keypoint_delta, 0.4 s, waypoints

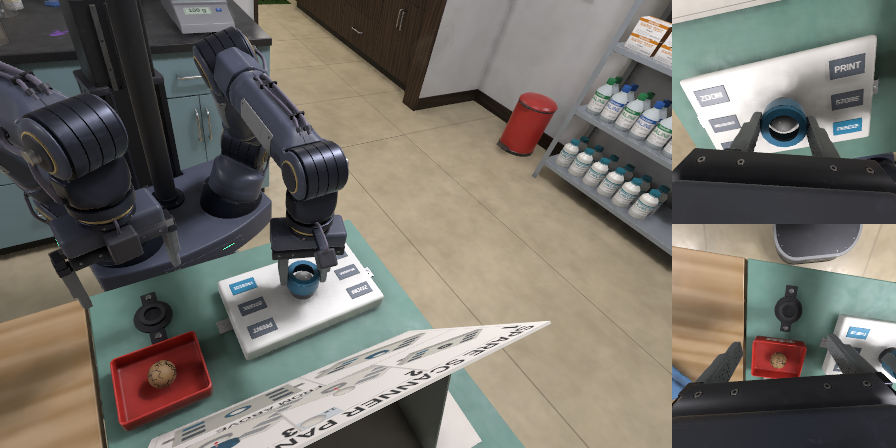R -228 460 335, 0 100 0, 74 0 67, 110. L 10 531 415, 0 100 0, -98 0 -20, 56. Base. Camera 597, 9 69 72, 99 -12 0

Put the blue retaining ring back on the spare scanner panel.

R500500500 L501506500509499500489499500
